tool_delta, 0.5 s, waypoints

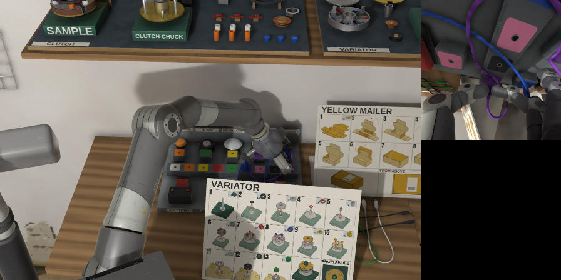R 232 1234 1325, 54 84 7, -17 3 98, 3, tips 0 -16 160, 30 94 176, 0 11 161, -30 94 177. Base. Camera 2160, -2 64 76, 100 2 0

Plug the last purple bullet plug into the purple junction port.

R507501507500501500497t500527479i500500501m500462467r500501500 B500500500
